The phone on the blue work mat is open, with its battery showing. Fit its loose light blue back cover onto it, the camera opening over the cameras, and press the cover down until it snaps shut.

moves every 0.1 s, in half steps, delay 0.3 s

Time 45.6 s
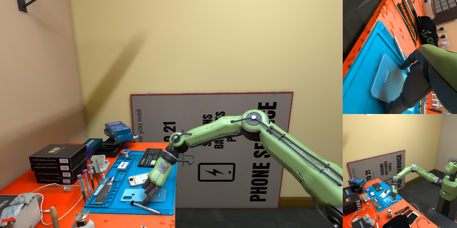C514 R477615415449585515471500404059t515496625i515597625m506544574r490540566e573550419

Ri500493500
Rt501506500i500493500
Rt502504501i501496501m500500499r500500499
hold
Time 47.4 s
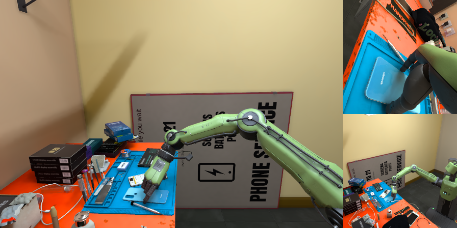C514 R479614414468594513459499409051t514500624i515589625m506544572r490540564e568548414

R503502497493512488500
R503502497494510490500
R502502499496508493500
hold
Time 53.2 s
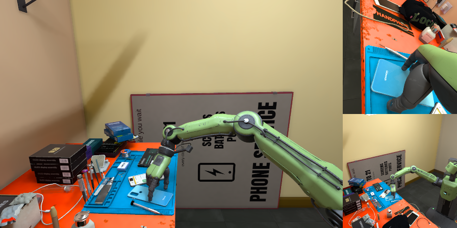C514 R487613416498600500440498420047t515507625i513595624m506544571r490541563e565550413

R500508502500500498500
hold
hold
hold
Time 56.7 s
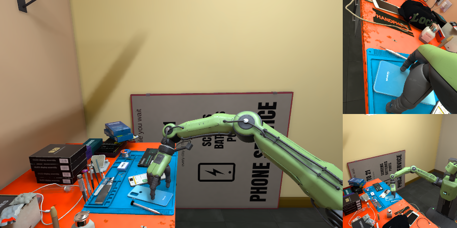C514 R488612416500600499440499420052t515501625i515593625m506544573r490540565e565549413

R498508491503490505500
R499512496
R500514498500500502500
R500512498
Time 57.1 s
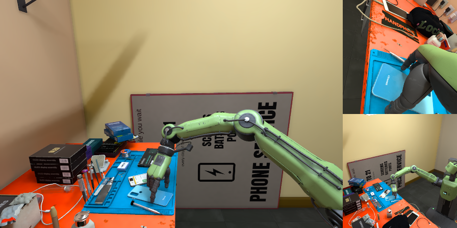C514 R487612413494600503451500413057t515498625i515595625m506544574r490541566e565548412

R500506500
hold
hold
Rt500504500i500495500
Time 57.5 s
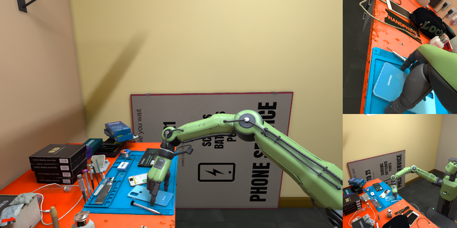C514 R487614412492600503452499412057t515498625i515595625m506544574r490541566e565548412

hold
Rt500505500i500495500
Rt500505500i500494500
Rt500506500i500494500
Rt500506500i500494500
Rt500502500i500498500
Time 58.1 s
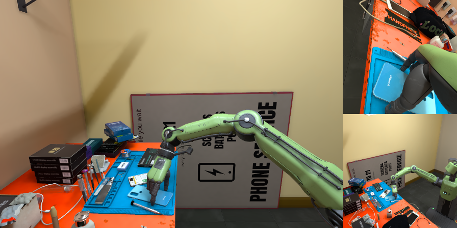C514 R487614412493600504452500412053t515499624i515592625m506544574r490541566e565548412

Rt501502501i501497501m500500499
Rr500500499
hold
Rm500500499
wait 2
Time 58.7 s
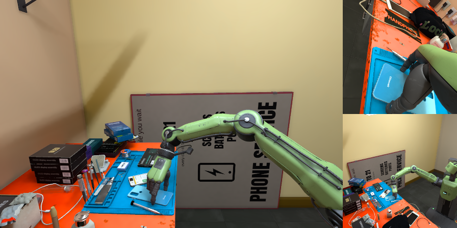C514 R487614412492600504452500412050t515501625i515589626m506544573r490541565e565548412

R502500500
R502498500
R500494500
R500492500i500497500r500500499
R500492500t500502500
R500494500
hold
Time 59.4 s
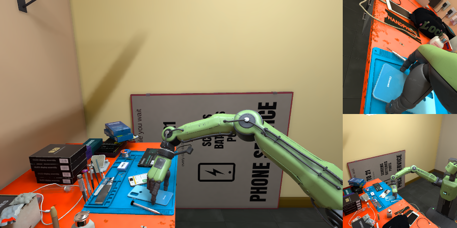C514 R487614412493600503452499412050t515502625i515589626m506544573r490541565e565548412

hold
Rt500502500i500496500m500500502r500500502
hold
Rt500503500i500496500
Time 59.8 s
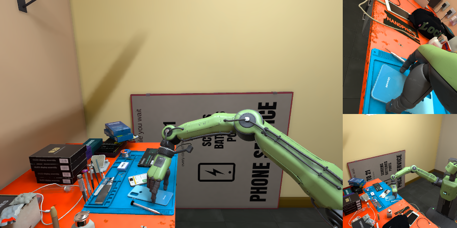C514 R487613412492600503452499412046t515504625i515586626m506544573r490541564e565548412

Ri500496500
Rt500502500i500496500
Rt500503500i500495500
Ri500495500
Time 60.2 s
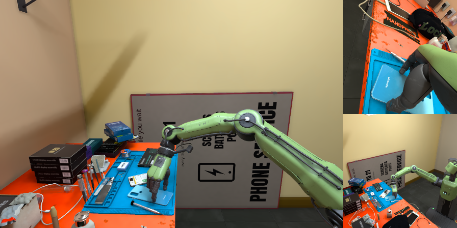C514 R487613412492600503452499412042t515506625i515582626m506544574r490541566e565548412

Rt500503500i500500499
Rt500503500i500501500
Rt500503500
Rt500503499
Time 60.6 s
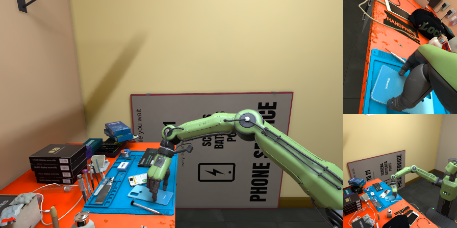C514 R487613412492600503452499412037t515509625i515578626m506544574r490541566e565548412

Rt500504500
Rt500501500i500498500m500500499
Rr500500499
Rm500500498
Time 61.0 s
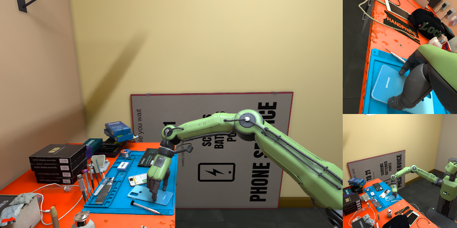C514 R487613412492600503452499412035t515512624i515579626m506544574r490541566e565548412

R498498501500502500500r500500499
R495496505500508498500t500494501i500505501
R489492510501514496500t500485501i500517501m500500501r500500501
R485490513502520492500t500480499i500523499m500500502
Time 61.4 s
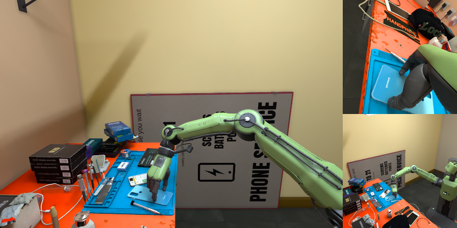C514 R487613412493600503452499412035t515512625i515579626m506544573r490541565e565548412

R481488518502526492500
R478490522500530492500i500507498
R476492523500532492500
R474494525500536492500
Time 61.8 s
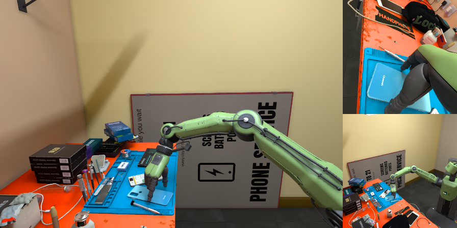C514 R485611415497600504443502418062t515494625i515599626m506544574r490541566e564548411

R471494526501536494500
R471496528501536496500
R473498528501536496500
R475500527499534496500
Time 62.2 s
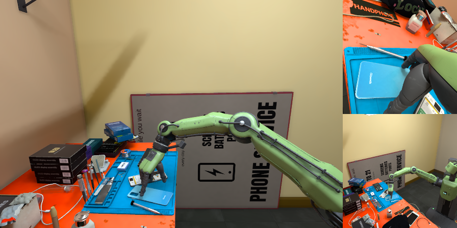C514 R480609420504600504425506435067t515491624i515601625m506544574r490541566e560549409

R476502525499532498500
R478504522500530500500
R479504520500526500500
R484506517500520500500
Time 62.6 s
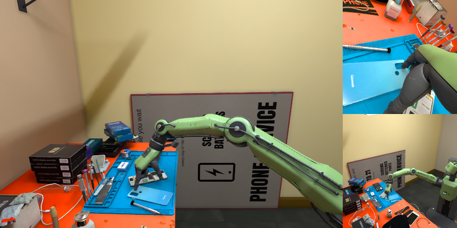C514 R475609425508600502411508455067t515491624i515601625m506544574r490541566e556552406

R489510514500516500500
R492512506500510500500
R496512501
R498508500
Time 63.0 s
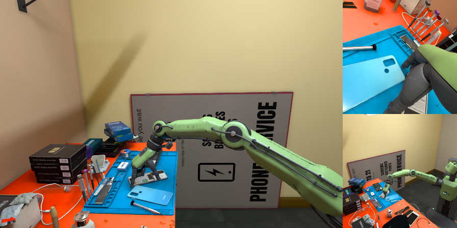C514 R471610429508600500404508472067t515491624i515601625m506544574r490541566e553555405

R500506500
hold
hold
hold
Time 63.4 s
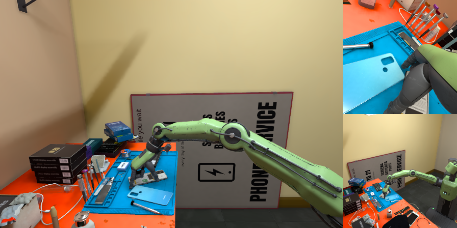C514 R470612430508600500404508475067t515491624i515601625m506544574r490541566e552556405

R502500500
R504504499500498500500
R506504499500496500500
R506502499500496500500
R506502499500496500500
R504502499500496500500i500502500
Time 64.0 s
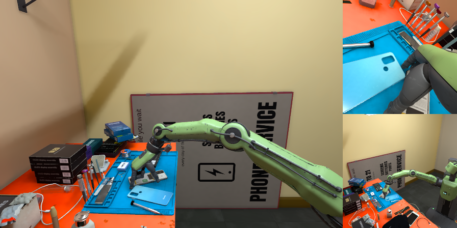C514 R470613430508600500404508474067t515491624i515601625m506544574r490541566e552556405

Ri501501500
R502500499
hold
Ri501498501
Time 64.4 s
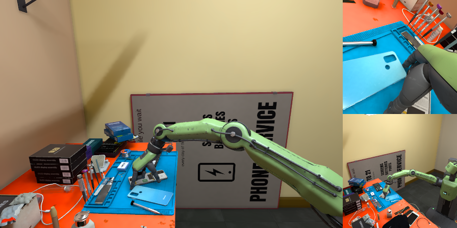C514 R471614430508600500405508471068t515491624i514604624m506544574r490541566e553555406

hold
Ri501497501
hold
R500496498i501497501
R502494499i501496501
R502490500500498500500
R502488500i501496502
R502488500
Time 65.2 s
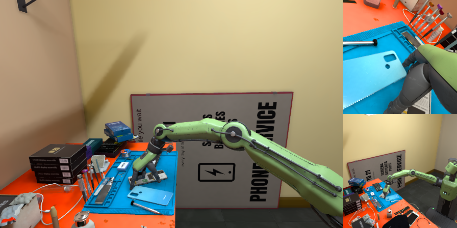C514 R472614430508600500405508471069t515491624i515605624m506544574r490541566e553555406

R500488500i501495502
R500492498
R502496499i501495502
hold
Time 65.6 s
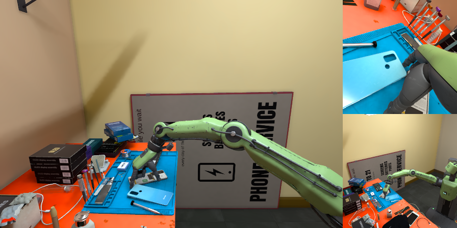C514 R472612430508600500405508470069t515491624i515605624m506544574r490541566e553555406

R502498500i501495502
hold
hold
hold
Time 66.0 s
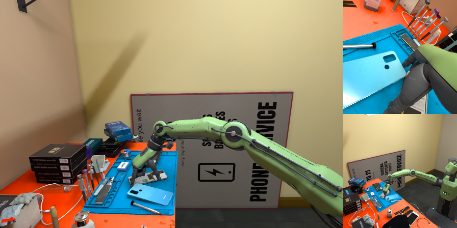C514 R472611430508600500405508470068t515491624i515604624m506544574r490541566e553555406

R505500505
R506500510500500500500
R508500516500502500500i502496502
R510500519
R511500523500504500500
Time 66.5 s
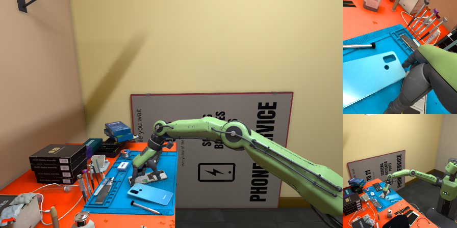C514 R472610430508600500405508471068t515491624i515603625m506544574r490541566e553555406

R513502524
R514502526500504498500
R516500528
R518500529500502500500i501494502
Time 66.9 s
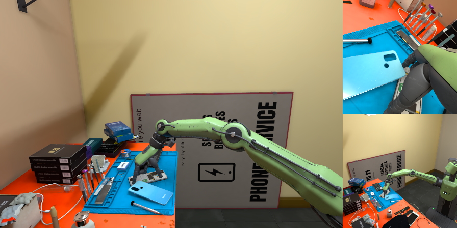C514 R473610435508600500404507473068t515491624i515603624m506544574r490541566e554556407

R518500527
R519500525500502500500
R519500525
R518500521
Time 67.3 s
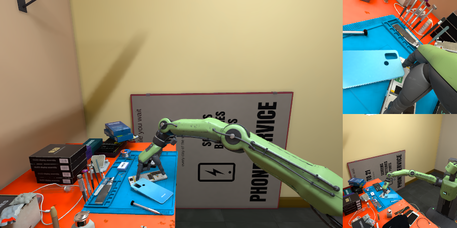C514 R476610441508600500403508475068t515491624i515604624m506544574r490541566e555559409

R516500518
R515500514
R512500511i502497501
R507502506i502498501
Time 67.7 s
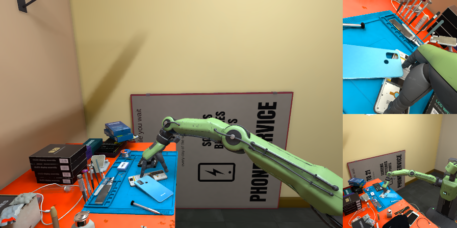C514 R479610446508600500403508476067t515491624i515602625m506544574r490541566e556560411

R501502502i502499501
R498502501500504500500
R495498503500506500500i501499500
R495490503500506498500i500502500
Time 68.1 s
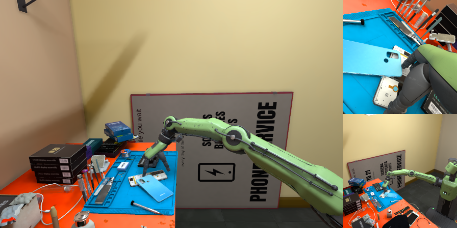C514 R481611448508600500403508476067t515491624i515601625m506544574r490541566e557561412

R498482500t500505501i499499500
R498486491500496500500t500506500i498499499
R498496483501488502500t500505500i499497499
R498502475501482504500t500503501i499498501
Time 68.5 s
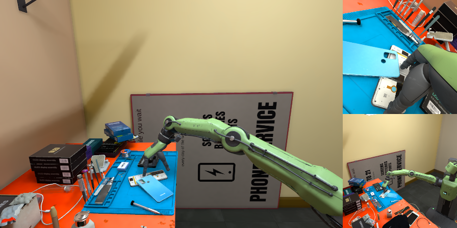C514 R480610448509600500402508480065t515491624i516599626m506544574r490541566e556562412

R499502469501476504500t501518501i501483501m500500498r500500498
R501502463501472504500t500501500i500499500m500499500r500499500
R501502459501470504500r500500501
R500502455501470506500m500500501r500500501
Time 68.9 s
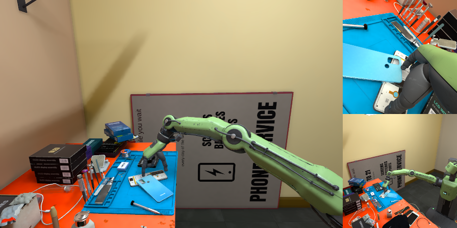C514 R480609444507600501405507471057t515498625i515596626m506544574r490541566e556560411

R500500455503470507500
R502498455503472507500
R504498458501474506500
R504498466501478506500
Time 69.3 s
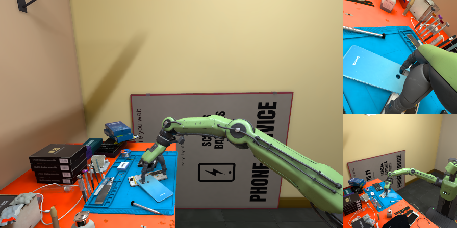C514 R480609436502600504413504451055t515499625i515595626m506543574r490540566e559555412

R504498474501484506500
hold
R501500494
R500500498500500500500
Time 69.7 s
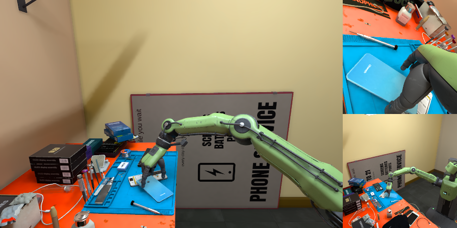C514 R480609428497600505423501437056t515498625i515595626m506544574r490540566e562552412

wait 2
R502504499499502498500
R503510497497504497500
R503514495497504497500
R501512496
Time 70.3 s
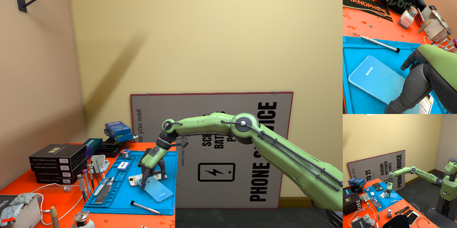C514 R480609427496600505424500435056t515498625i515595626m506544574r490540566e563551412

R501512496498502500500
R501512496
R500510498
R500508500
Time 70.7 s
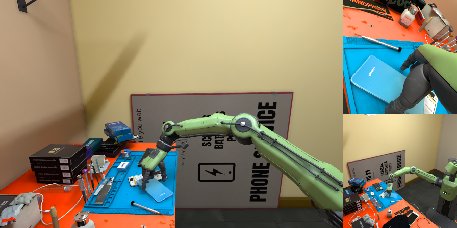C514 R481611426498600503423500437056t515498625i515595626m506544574r490540566e563552413

R500506500500500498500
R500504500
hold
hold
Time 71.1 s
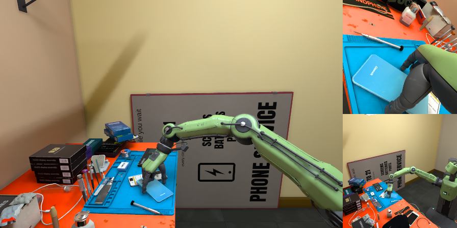C514 R481614426498600502422500437056t515498625i515595626m506544574r490540566e563552413

Rt500503500i500498500
Rt500504500i500497500
hold
Rt500503500i500498500
Rt500503500i500498500
Rt500503500
Rt500499500i500501500
Rt500501500i500499500m500500498r500500498
Rm500500497
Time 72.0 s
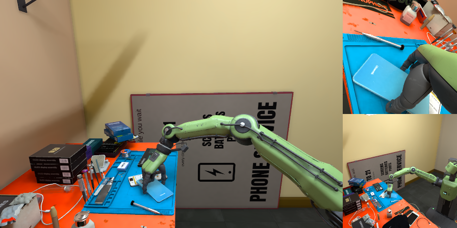C514 R481614426498600503422500437050t515503625i515592626m506544574r490540566e563552413

Rt500502500r500500498
Rm500500498r500500498
hold
Ri500498500
hold
Rt500502500
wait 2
Ri500498500
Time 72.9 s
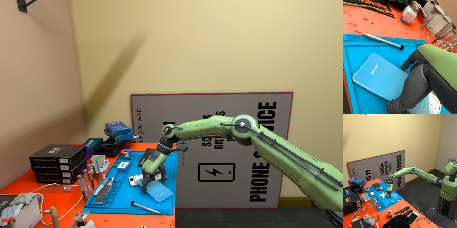C514 R481614426498600503422500437049t515504625i515591625m506544571r490540563e563552413

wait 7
R500494500e502494500
R500482500e502480500
R500466500e502466500
R500462498e502462500
R500470498e502468500
R500486500
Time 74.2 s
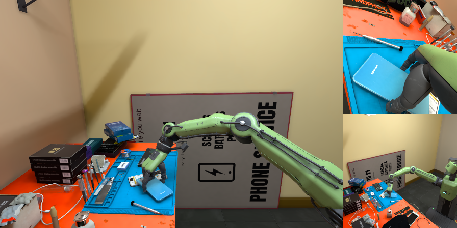C514 R481612426498600502422500437049t515503625i515591625m506544571r490540563e563551413

hold
hold
hold
hold
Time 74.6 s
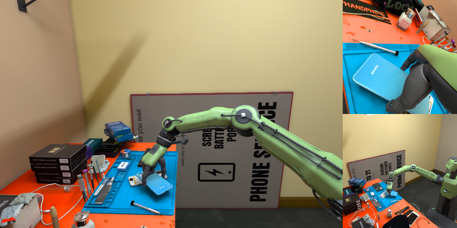C514 R481607426498600503422500437049t515503625i515591625m506544571r490540563e563544413

R498494500
R498486500e502486500
R500474500e502472500
R500460498e501460502
R500452498e502456500
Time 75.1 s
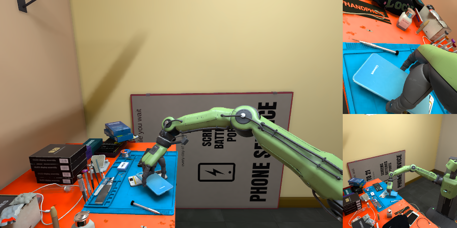C514 R481606426498600503422500437049t515503625i515591625m506544571r490540563e563545413

R500444500e500454498
R500448500e500456500
R500454500e500456500
R500460498e502456500
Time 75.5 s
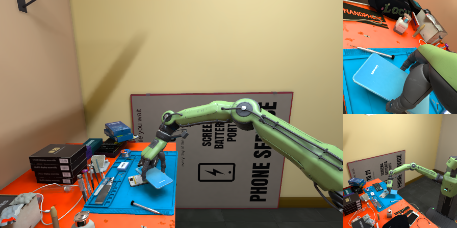C514 R481599426498600502422500437049t515503625i515591625m506544571r490540563e563537413

R500458500e501456502
R500456500e502456500
R500456500e502456500
R500456498e502456500
